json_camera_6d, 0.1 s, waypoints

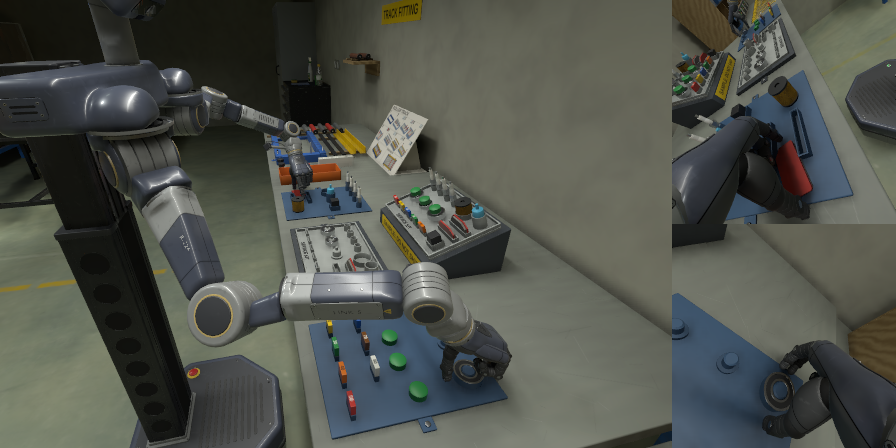R 237 261 615, 1 88 47, 98 -11 19, 66, tips 15 6 125, 23 87 126, 6 87 125, -10 40 66, -22 39 60. L -148 -130 1372, 1 88 47, -43 -42 80, 61, tips 15 5 125, 15 -99 125, 6 -44 74, -10 -40 66, -21 -39 59. Base. Camera 544, -1 -88 -47
{"right": {"position": [0.237, 0.261, 0.615], "rotation": [-0.218, -0.457, 0.863, 0.976, -0.115, 0.185], "gripper": 0.066, "thumb": [0.015, 0.006, 0.125], "index": [0.023, 0.087, 0.126], "middle": [0.006, 0.087, 0.125], "ring": [-0.010, 0.040, 0.066], "little": [-0.022, 0.039, 0.060]}, "left": {"position": [-0.148, -0.130, 1.372], "rotation": [-0.904, 0.212, -0.371, -0.427, -0.425, 0.798], "gripper": 0.061, "thumb": [0.015, 0.005, 0.125], "index": [0.015, -0.099, 0.125], "middle": [0.006, -0.044, 0.074], "ring": [-0.010, -0.040, 0.066], "little": [-0.021, -0.039, 0.059]}, "base": [0.000, 0.000, 0.000]}

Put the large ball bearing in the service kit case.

{"right": {"position": [0.237, 0.261, 0.615], "rotation": [-0.218, -0.457, 0.862, 0.976, -0.114, 0.186], "gripper": 0.061, "thumb": [0.015, 0.010, 0.125], "index": [0.023, 0.083, 0.126], "middle": [0.006, 0.082, 0.125], "ring": [-0.010, 0.040, 0.067], "little": [-0.021, 0.039, 0.059]}, "left": {"position": [-0.148, -0.130, 1.371], "rotation": [-0.904, 0.211, -0.372, -0.427, -0.417, 0.802], "gripper": 0.058, "thumb": [0.015, 0.002, 0.125], "index": [0.015, -0.094, 0.125], "middle": [0.006, -0.044, 0.074], "ring": [-0.010, -0.040, 0.066], "little": [-0.021, -0.039, 0.059]}, "base": [0.000, 0.000, 0.000]}
